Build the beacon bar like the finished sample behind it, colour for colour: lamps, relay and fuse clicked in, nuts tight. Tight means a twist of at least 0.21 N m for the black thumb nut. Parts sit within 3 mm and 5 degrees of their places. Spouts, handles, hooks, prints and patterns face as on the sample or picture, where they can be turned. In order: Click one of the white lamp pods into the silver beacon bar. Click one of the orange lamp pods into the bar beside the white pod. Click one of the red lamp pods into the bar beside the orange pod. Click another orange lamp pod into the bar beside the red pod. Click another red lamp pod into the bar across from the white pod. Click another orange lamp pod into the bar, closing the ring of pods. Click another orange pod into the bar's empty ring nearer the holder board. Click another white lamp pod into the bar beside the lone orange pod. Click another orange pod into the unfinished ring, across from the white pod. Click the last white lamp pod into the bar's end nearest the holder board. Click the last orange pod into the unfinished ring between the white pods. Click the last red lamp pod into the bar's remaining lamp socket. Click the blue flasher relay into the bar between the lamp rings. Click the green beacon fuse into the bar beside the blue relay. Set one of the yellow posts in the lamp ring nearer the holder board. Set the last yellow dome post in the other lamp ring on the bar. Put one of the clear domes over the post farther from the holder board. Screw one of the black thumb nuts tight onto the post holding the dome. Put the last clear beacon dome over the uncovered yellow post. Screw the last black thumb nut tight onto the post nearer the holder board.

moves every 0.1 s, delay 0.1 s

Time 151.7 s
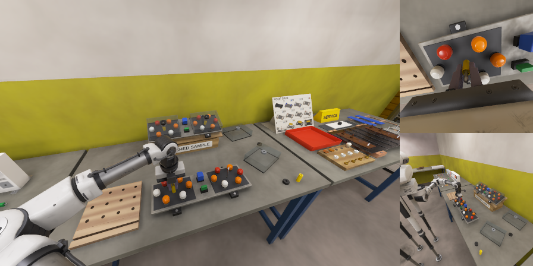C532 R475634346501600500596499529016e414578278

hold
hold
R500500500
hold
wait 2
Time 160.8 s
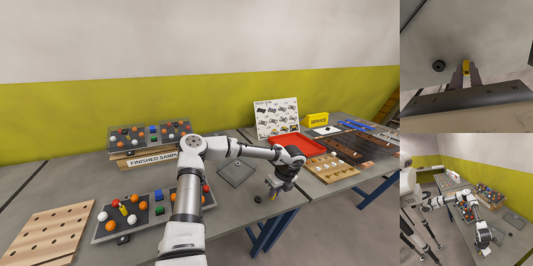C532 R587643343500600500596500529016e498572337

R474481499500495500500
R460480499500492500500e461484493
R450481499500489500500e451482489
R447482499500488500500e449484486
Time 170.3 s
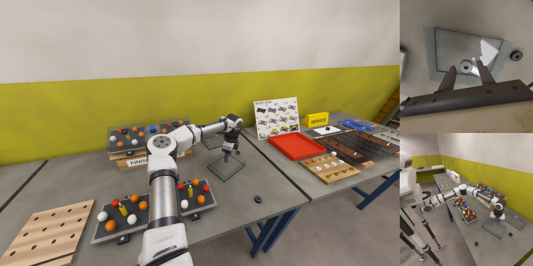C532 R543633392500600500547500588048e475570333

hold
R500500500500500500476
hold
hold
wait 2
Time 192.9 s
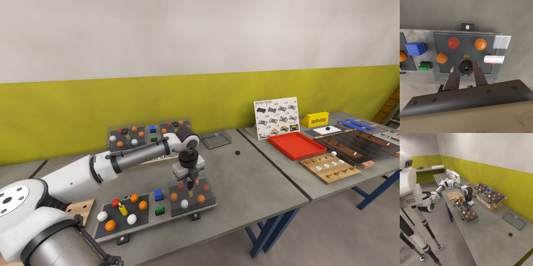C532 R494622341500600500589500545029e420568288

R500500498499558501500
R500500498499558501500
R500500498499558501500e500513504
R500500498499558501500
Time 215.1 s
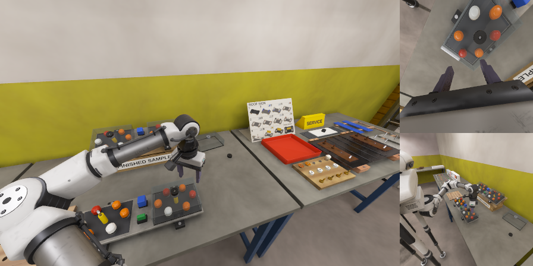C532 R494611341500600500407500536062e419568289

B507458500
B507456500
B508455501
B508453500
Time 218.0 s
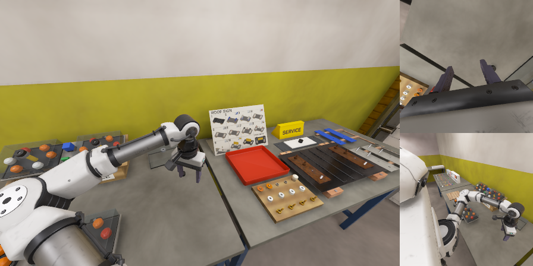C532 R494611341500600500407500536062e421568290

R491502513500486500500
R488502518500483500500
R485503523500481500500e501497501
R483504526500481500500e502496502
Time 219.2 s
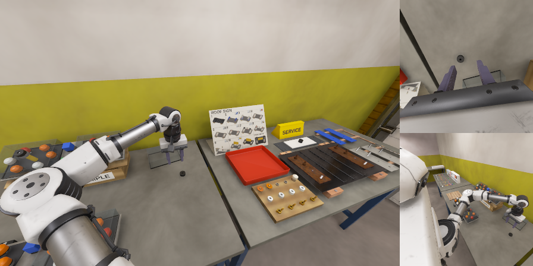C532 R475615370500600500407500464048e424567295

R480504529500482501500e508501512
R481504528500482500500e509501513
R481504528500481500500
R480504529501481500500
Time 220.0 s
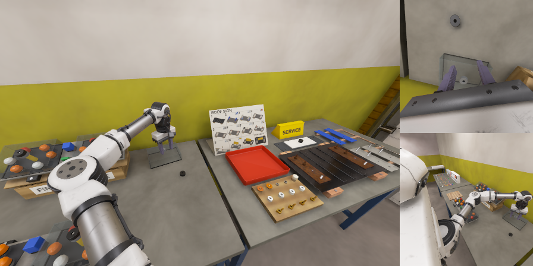C532 R459619393500600499438499421048e432569306

R481505528501481501500
R482506527500481501500
R484507524500482500500
R487507520501483500500
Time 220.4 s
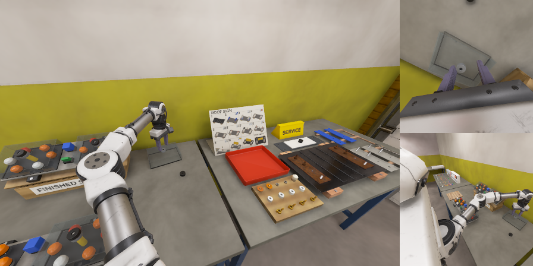C532 R452621405500600499461499408048e440571314

R491506514501486500500
R494505509501491501500
R497504504500496501500
hold
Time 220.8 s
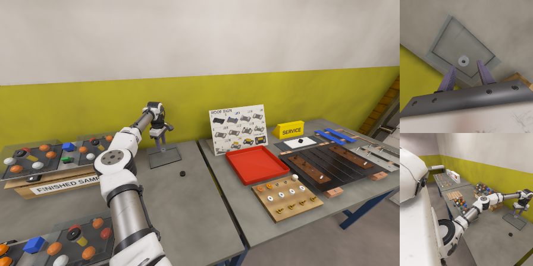C532 R448624410500600500477500403048e446573319

hold
hold
R501506503
R503513506501501499500
R503519505
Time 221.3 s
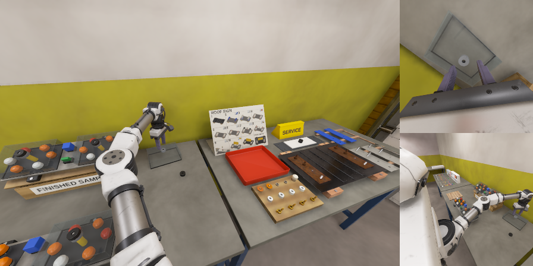C532 R448625410500600500478500403048e446574320

R501520502e499506501
R500518500
R500513500
hold
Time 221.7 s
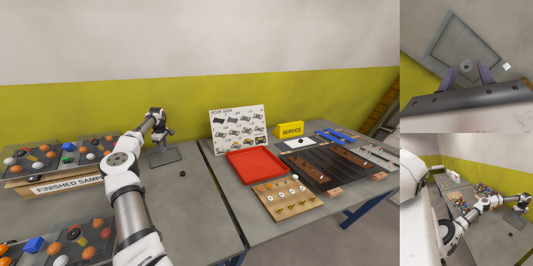C532 R449632411500600500477500403048e447577321

hold
R500500500
R500500500500500500475
hold
hold
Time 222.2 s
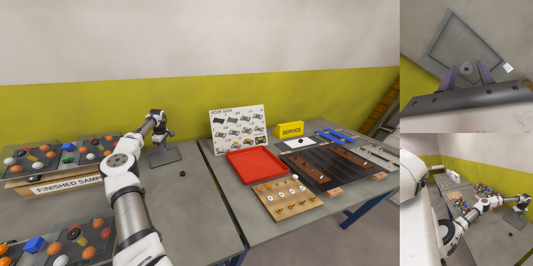C532 R449634411500600501477501403048e446578321

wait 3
R500500500500500500492
hold
hold
R502492496
R504483490
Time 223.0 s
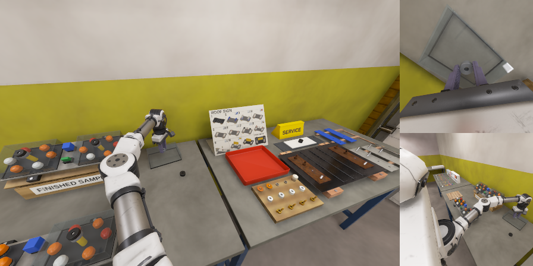C532 R449634411500600501477501403029e446578321

R508477475500501500500
R512477460
R513479449e461483459
R512481444499501500500e465483458
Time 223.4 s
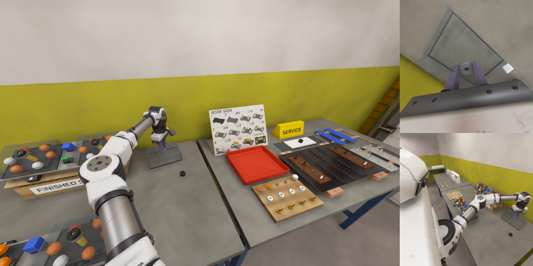C532 R452627402500600501476501403029e437573313

R507483442e468484455
R502484442499501499500e471487454
R493484442499501499500e473489451
R485484444e476491450
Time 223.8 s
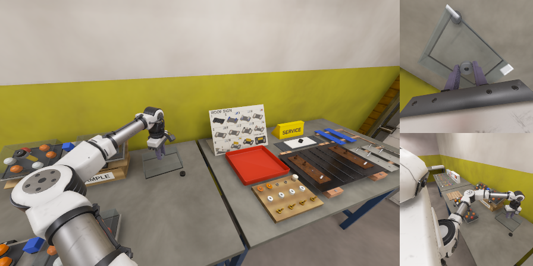C532 R455619380500600501475501403029e424567294

R477485447499501500500e478493447
R470486450499501500500e482494447
R464486453500502500500e485496447
R459486457e489497450
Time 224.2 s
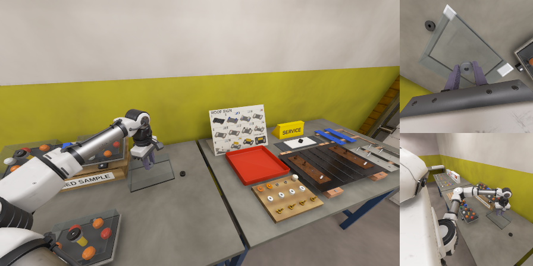C532 R447613358500600500473500404029e415564274

R456487460e492499452
R455487462499501500500e495500456
R454487463e497501458
R452487464499501500500e499500461
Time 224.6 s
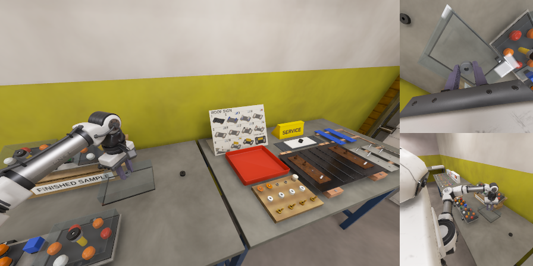C532 R430608342500600501472501404029e412563254

R451488465e501500464
R452487466500501500500e502500468
R452487466500501500500e504497469
R452487466500501500500e507487473
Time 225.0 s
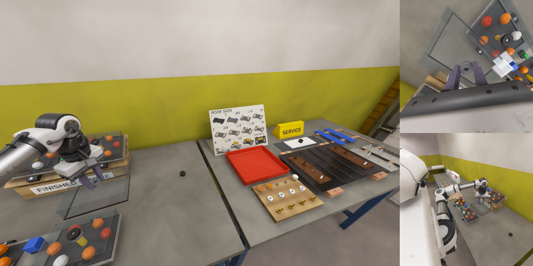C532 R411603328500600500470500405029e412564239

R452488466499501500500e508486476
R452487466e507491479
R453488465500501500500e505497482
R453488465e504498486
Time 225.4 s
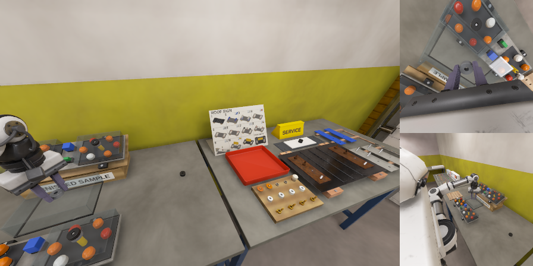C532 R391598314501600500469500405029e414560229

R453489464500501501500e503500489
R453492464500502501500e501501493
R453496463e501501494
R453500463e500502497
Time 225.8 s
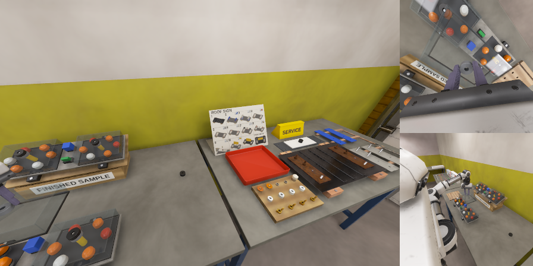C532 R372594300500600501467501406029e416560224

R454506463499501500500e499504500
R457515465e498509500
R464528470e496514499
R472537477500501501500e496520495
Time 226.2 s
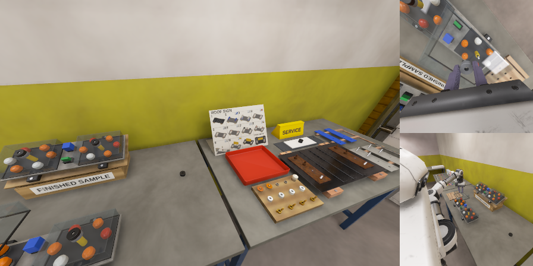C532 R354596285501600500465501406029e415562223

R483536486e497519494
R493528494e498515495
R498516499e499507498
R500506500
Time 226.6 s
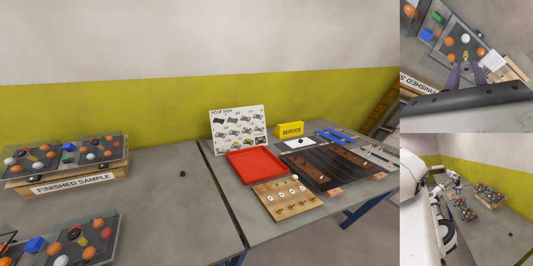C532 R346609278500600500465500406029e414569222

hold
hold
hold
R499505504
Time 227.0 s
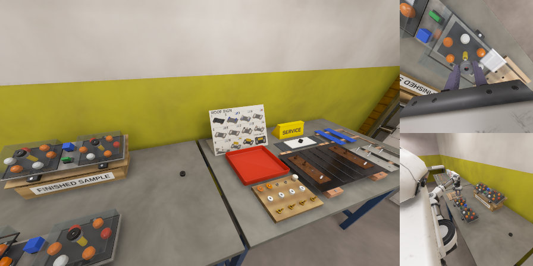C532 R346611278500600500465500406029e414569221

R498510506501501500500
R499514505
R499514501
R500513500
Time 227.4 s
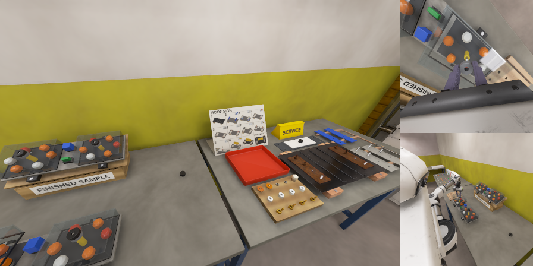C532 R345615280500600501464501407029e413571222

R500511500
R500509500
R500508500
R500507500
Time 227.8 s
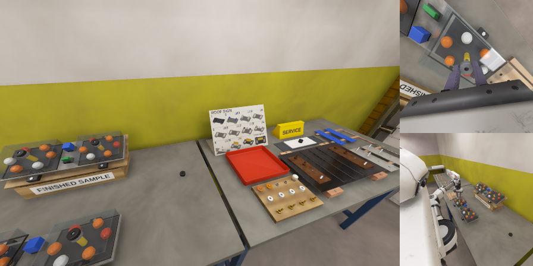C532 R345620280500600501464501407029e413574221

R500506500
hold
R500501500
hold
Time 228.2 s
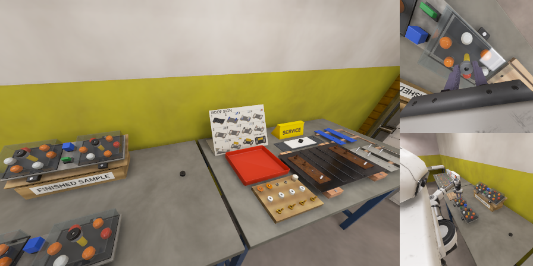C532 R345622280500600501464501407029e413576221

hold
R500504500
R500508500
R500510500
R500509500
R500507500
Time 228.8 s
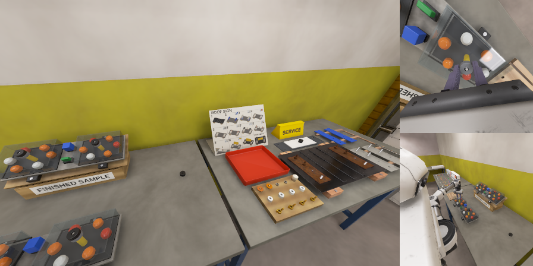C532 R345624280500600501464501407029e413577220

R500505500e499499501
hold
R500501500
hold
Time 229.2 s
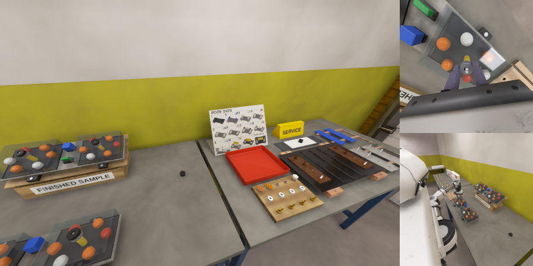C532 R345626280500600501464501407029e413577220

hold
R500501500500500500516
R500500500
hold
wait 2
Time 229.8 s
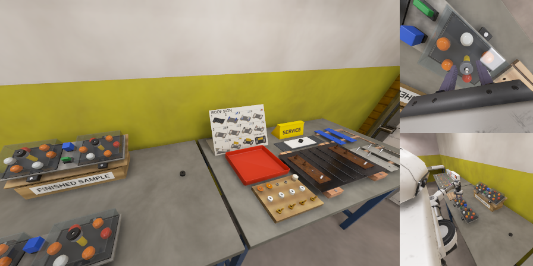C532 R345626280500600501464501407045e413577220

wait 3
R501491500500499500504
R503482502500497500500
R512475509500493500500
R523475518500488500500e502485499
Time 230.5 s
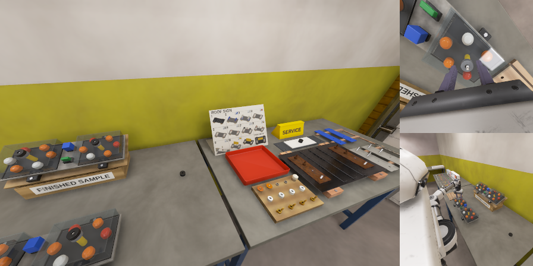C532 R346622280500600501467501406048e413576220

R534480526500484500500e503485497
R541488530500481500500
R545496532500480500500
R545500533500480500500e500497501
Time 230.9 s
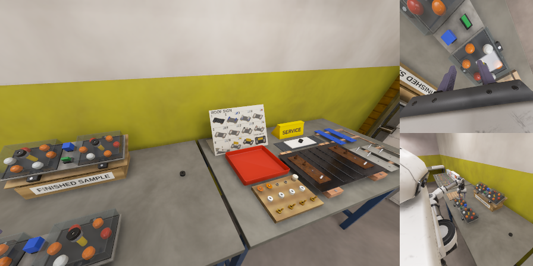C532 R360615291499600501489501401049e414571219

R545503533500480499500e499496505
R545505533500480499500e498496508
R545506533500480499500e497499511
R544507533501480500500e497497512
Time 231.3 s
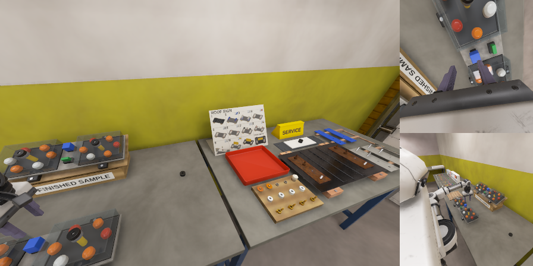C532 R378616304500600500516500401049e414570221

R544508533501480500500e496498516
R545508533500480500500e496496519
R545508533500481499500e495498523
R544508533500480499500e496496525
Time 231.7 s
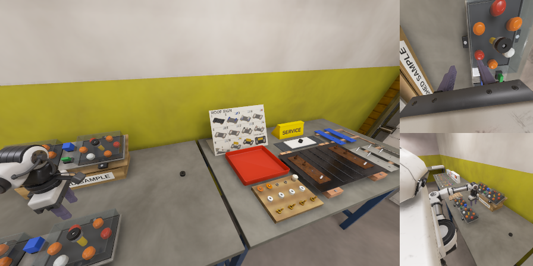C532 R396619317499600500543500410049e413568227

R544508533501480500500e496497527
R545508533500480500500e497495530
R545507533500480500500e498494533
R545508532500480499500e499495535
